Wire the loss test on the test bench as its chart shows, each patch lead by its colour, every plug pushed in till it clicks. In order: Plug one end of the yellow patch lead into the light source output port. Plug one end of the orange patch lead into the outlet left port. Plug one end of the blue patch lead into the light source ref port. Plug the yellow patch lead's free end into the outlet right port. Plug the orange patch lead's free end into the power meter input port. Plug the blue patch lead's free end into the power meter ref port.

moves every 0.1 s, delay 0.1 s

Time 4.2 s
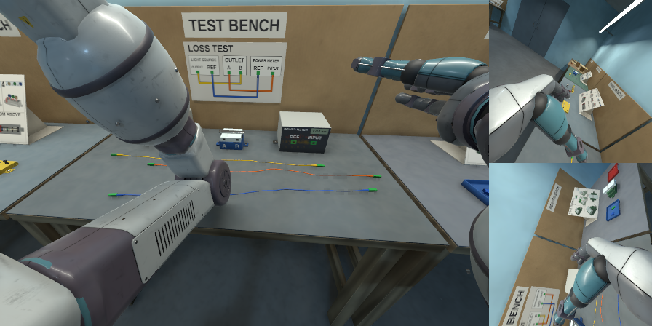C535 R559519335464502593588534533119t521487652i530630654m506630655e612603251 L400499343466541584593500538119t521513652i530370654m506370654e474583343

hold
Re510492496
Re524480490
Re532471486
Re532468484
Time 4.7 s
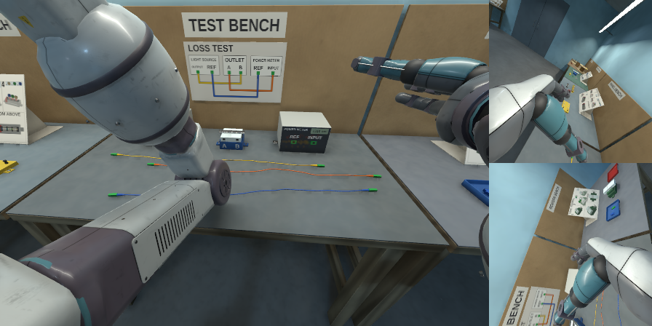C535 R559519335464502593588534533119t521487652i530630654m506630655e620596248 L400499343466541584593500538119t521513652i530370654m506370654e474583343

Re531466484
Re529465484
Re527464484
Re525463484
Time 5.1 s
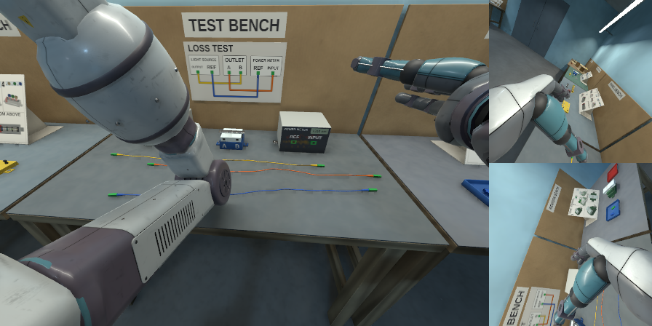C535 R559519335464502593588534533119t521487652i530630654m506630655e633581241 L400499343466541584593500538119t521513652i530370654m506370654e474582343

R500499499e522463484
Re520462484
Re518462485
Re516464486
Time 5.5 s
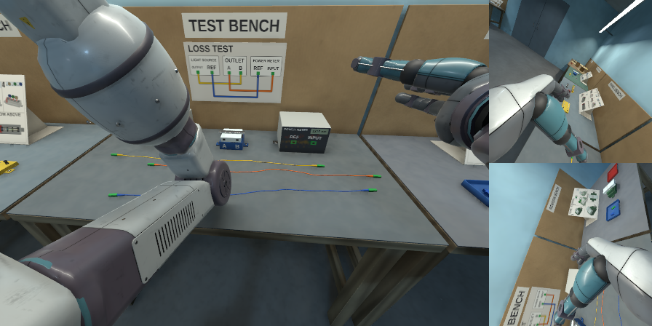C535 R559519335464501593588534533119t521487652i530630654m506630655e640570237 L400499343466541584593500538119t521513652i530370654m506370654e474583343

Re512470488
hold
R500500500
hold
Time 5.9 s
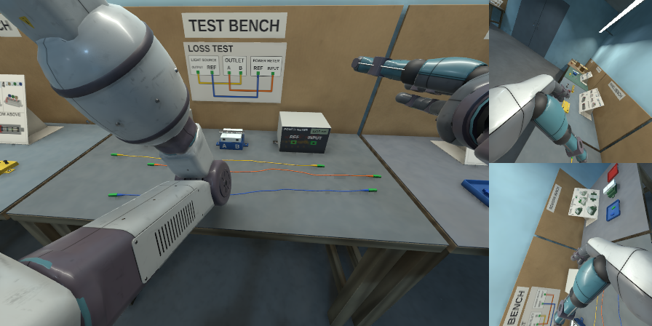C535 R559519335464502593588534533119t521487652i530630654m506630655e644558232 L400499343466541584593500538119t521513652i530370654m506370654e474583343

hold
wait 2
B500502503
B499506508
R499500501 B499511516
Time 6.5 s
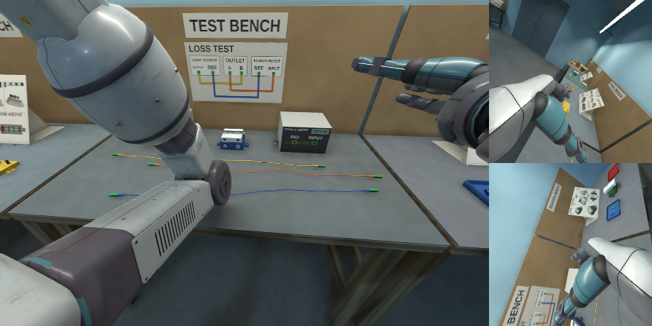C535 R559519335464502593588535533119t521487652i530630654m506630655e644558232 L400499343466541584593500538119t521514652i530370654m506370654e473583343

B498516523
B498521529
B497525535
B496529540
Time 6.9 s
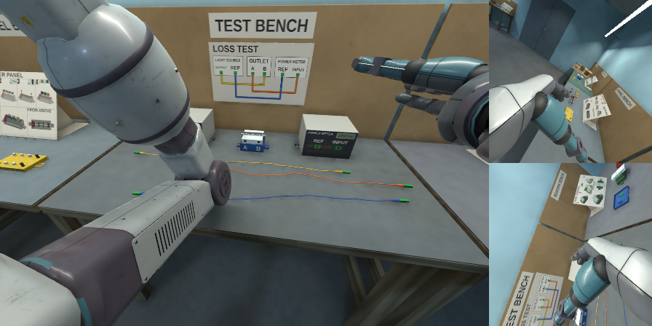C535 R559519335464502593588535534119t521487652i530630654m506630655e646558229 L400499343466541584593500538119t521514652i530370654m506370654e477583342

B496532544
B496534548
B495535550
B495536551
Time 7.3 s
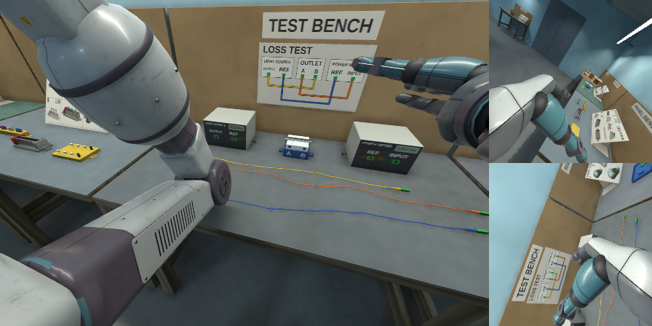C535 R559519335464502593588535533119t521487652i530630654m506630655e644558232 L400499343466541584593500538119t521514652i530370654m506370654e474583342

B495536552
B495536551
B495535549
B495533546
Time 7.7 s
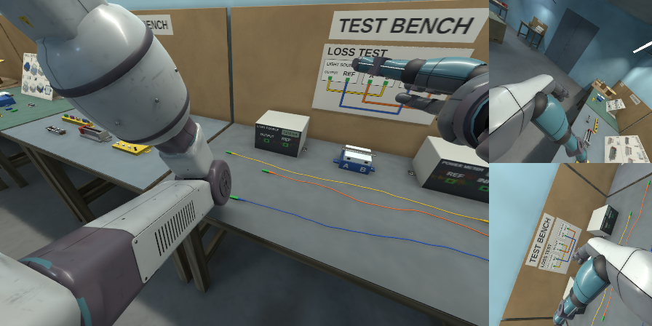C535 R559519335464502593588534533119t521487652i530630654m506630655e644558232 L400499343466541584593500537119t521514652i530370654m506370654e474583342

B496530543
B496527539
B497523534
B498519527
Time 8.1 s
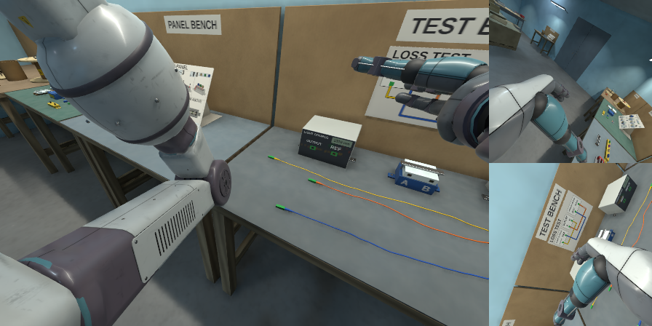C535 R559519335464502593588534533119t521487652i530630654m506630655e645558232 L400500343466541584593500537119t521514652i530370654m506370654e474583343

B499515520
B499510514
hold
hold
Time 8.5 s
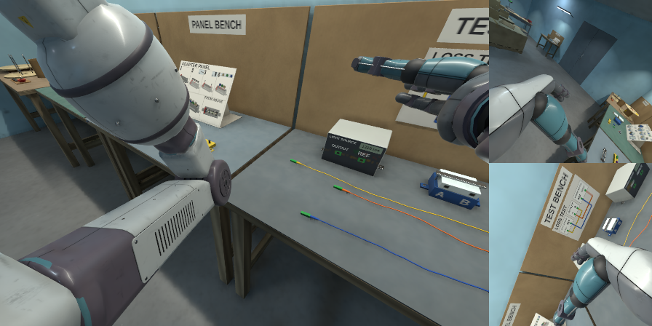C535 R559519335464502593588534533119t521487652i530630654m506630655e645558232 L400500343466541584593500537119t521514652i530370654m506370654e474583342

hold
hold
hold
hold
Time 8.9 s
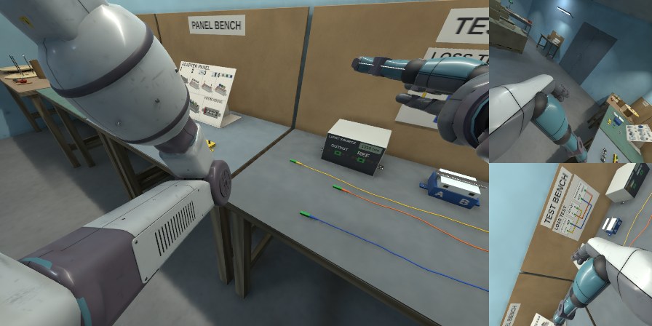C535 R559519335464502593588535533119t521487652i530630654m506630655e644558232 L400499343466541584593500538119t521514652i530370654m506370654e474583343

hold
hold
hold
Ri499500500m500497500
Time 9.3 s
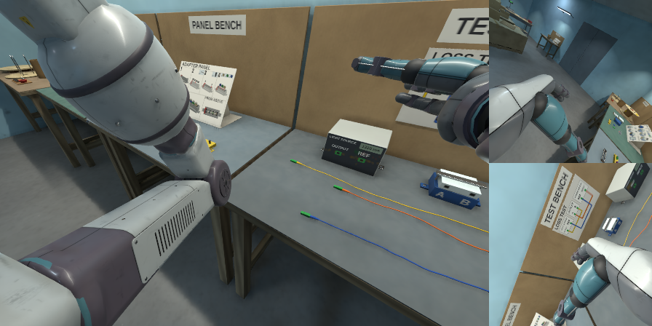C535 R559519335464502593588535533119t521487652i530630654m506630655e644558232 L400499343466541584593500538119t521514652i530370654m506370654e474583343

Ri497500500m500476497
Ri494500500m501442479
Ri493500499m502434450
Rm502455446
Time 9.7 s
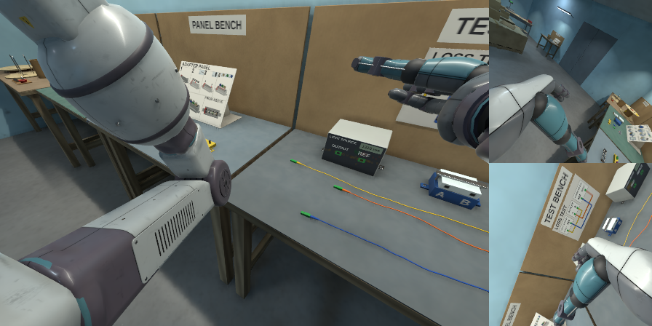C535 R559519335464502593588535533093t521486652i524628654m507570630e644558232 L400499343466541584593500538119t521514652i530370654m506370654e474583343

Rm502484464
hold
Rm500500496
Rm500500498
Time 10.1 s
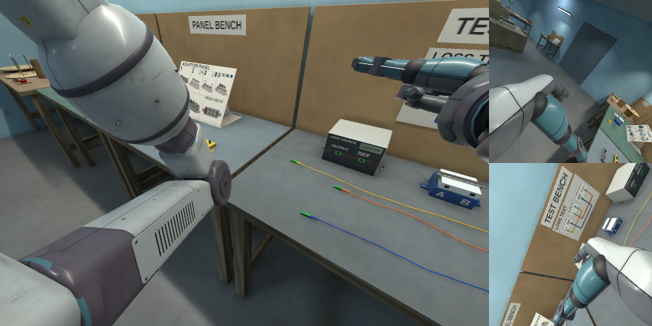C535 R559519335464502593588535533084t521486652i522626654m508555593e644558232 L400499343466541584593500538119t521514652i530370654m506370654e474583343

hold
R499498501501499499500
R498495502502499497500
R497493502503498495500
R495490503505497493500
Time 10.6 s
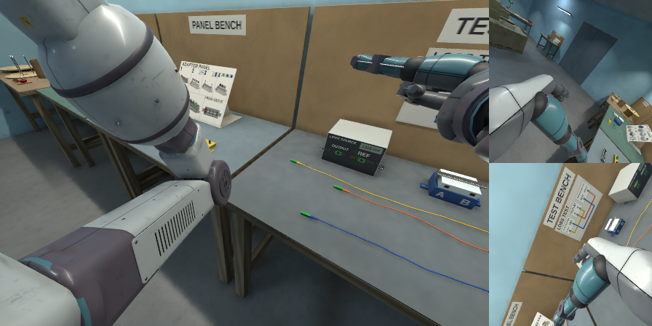C535 R558518336463501593588531535084t521486652i522626654m509555593e644558232 L400499343466541584593500538119t521514652i530370654m506370654e474583343

R494487504506496491500e500502500
R493484504508496488500e499503500
R492482503509496486500e500502499
R490480503510495484500e499501499
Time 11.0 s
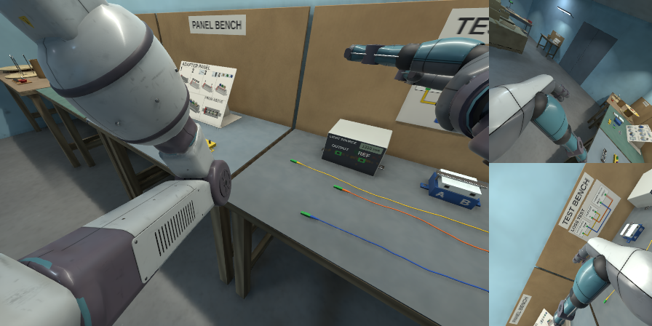C535 R555511337458499591590513542084t521486652i522626654m509555593e644558232 L400499343466541584593500538119t521514652i530370654m506370654e474583343

R488478502512495481500e499502499
R486476500513496478500e501502499
R485476499514497476500e501502499
R483476497516497474500e500502498
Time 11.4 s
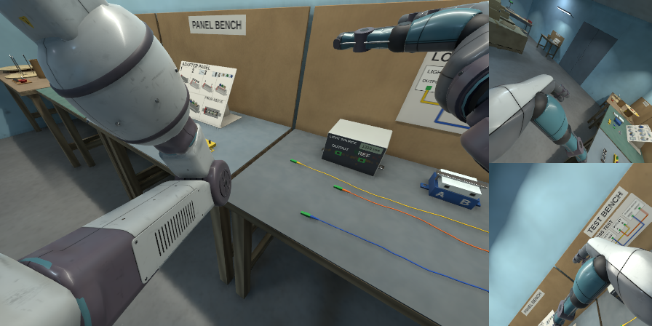C535 R548500337451498587584473547084t521486652i522626654m509555593e644557232 L400499343466541584593500538119t521514652i530370654m506370654e474583343

R480477495517498471500e502503497
R479480493518499468500e500503497
R477482491520501466500e501504497
R476485490521503464500e501504498
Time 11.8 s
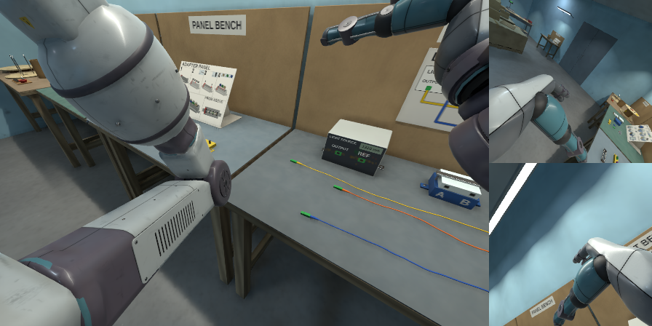C535 R540492335449499586564432537084t521486652i522626654m509555593e645557232 L400499343466541584593500538119t521514652i530370654m506370654e474583343

R474489489522505462500e500504499
R473495488523506460500e500504498
R473500488524508459500e501504497
R473505489525510458500e501504498
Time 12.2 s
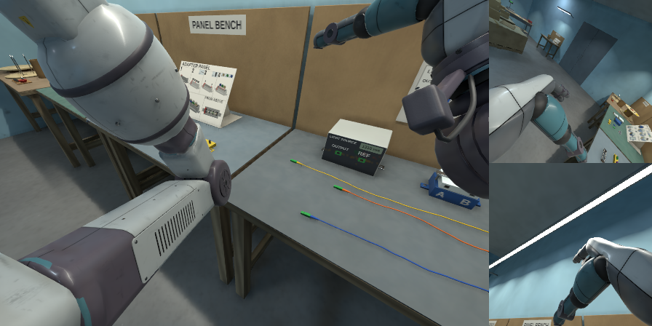C535 R529488330457497590515401504084t521486652i522626654m509555593e645557232 L400499343466541584593500538119t521514652i530370654m506370654e474583343

R474510491527511456500e500503498
R475516494528512455500e500504498
R477521496529513455500e500503498
R480526498529514455500e500503498
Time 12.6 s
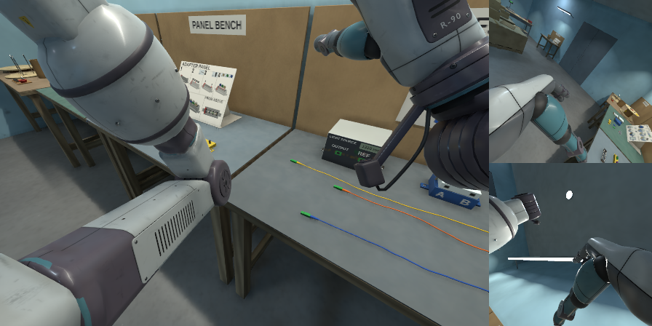C535 R518492327469483593450419468084t521486652i522626654m509555593e645558231 L400499343466541584593500538119t521514652i530370654m506370654e474583343

R483530501530514455500e501503498
R487532504531514454500e500502499
R491534508531515454500e500501499
R495534511531514454500e499500500
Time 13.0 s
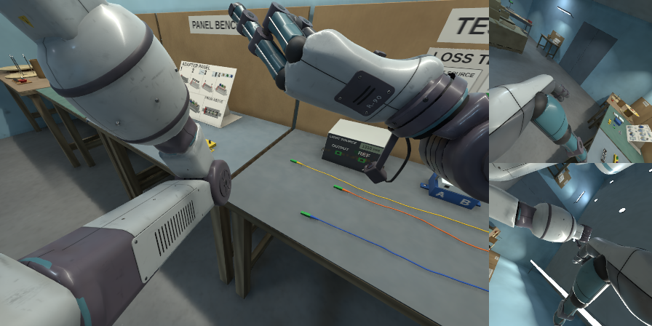C535 R512504327470459586408488463084t521486652i522626654m509555593e645558231 L400499343466541584593500538119t521514652i530370654m506370654e474583343

R498535513532513453500e500498500
R504536518532514453500e502496499
R509534519529512455500e502495499
R514531520527512456500e501495499
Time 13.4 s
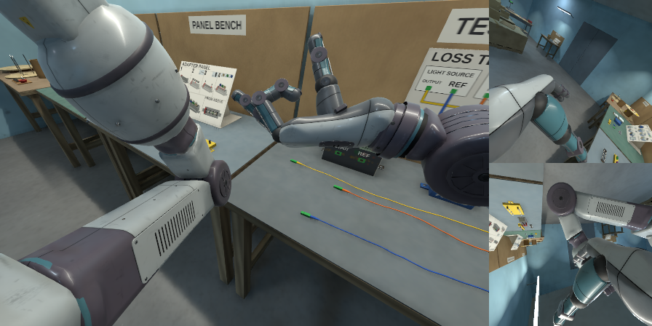C535 R511521334449446567427568499084t521486652i522626654m509555593e645559230 L400499343466541584593500538119t521514652i530370654m506370654e474583343

R517530521525511457500e500497500
R520528522523510458500e500498501
R523527522521510458500e500499501
R526524522519510460500e500499501
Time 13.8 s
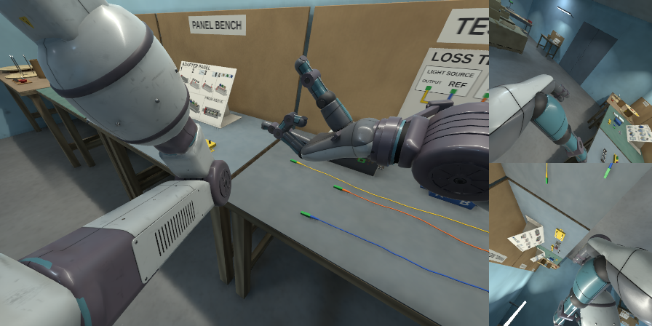C535 R519535343428463558484591538084t521486652i522626654m509555593e645558230 L400499343466541584593500538119t521514652i530370654m506370654e474583343

R528520521517510462500e500499501
R530517519514509463500e499500502
R530514517512509466500e499500502
R530512516510509468500e500500502
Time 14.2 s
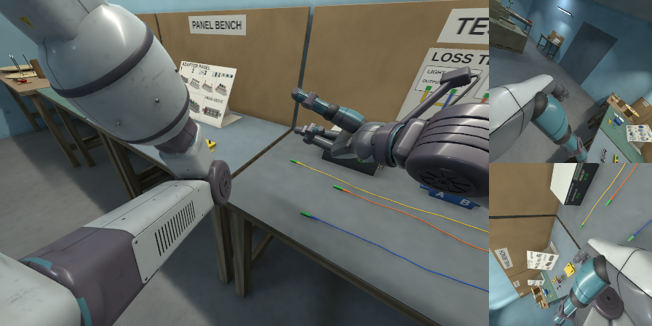C535 R530543351422488561532576556084t521486652i522626654m509555593e645558230 L400499343466541584593500538119t521514652i530370654m506370654e474583343

R529510514509508470500e499500502
R528507512507508473500e499501502
R526505510506508477500e499501502
R524503509504507479500e499501502
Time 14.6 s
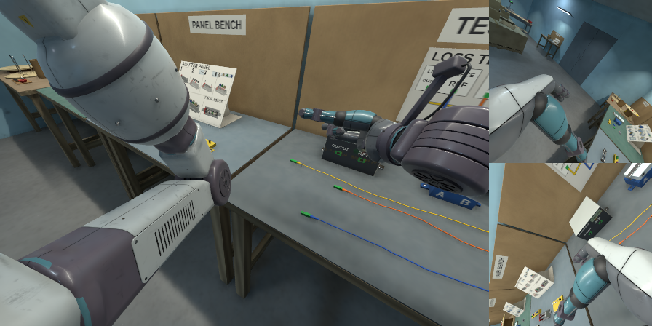C535 R545548357431515571569543558084t521486652i522626654m509555593e645558230 L400499343466541584593500538119t521514652i530370654m506370654e474582343

R522502507503506482500e499500501
R518501505503505485500e500501500
R514501503502505488500e500501501
R511501503501504491500e499500502
